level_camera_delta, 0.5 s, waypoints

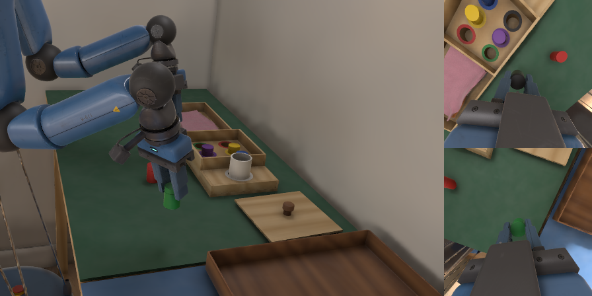R -46 453 843, 19 95 23, 79 -1 -62, 31. L -84 455 1217, 19 97 -15, -64 1 -76, 31. Base. Camera 563, 4 39 92, 99 -11 0

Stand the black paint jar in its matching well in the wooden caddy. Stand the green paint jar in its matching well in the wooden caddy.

R533498547500473500497 L619508444500524500496 B500500500
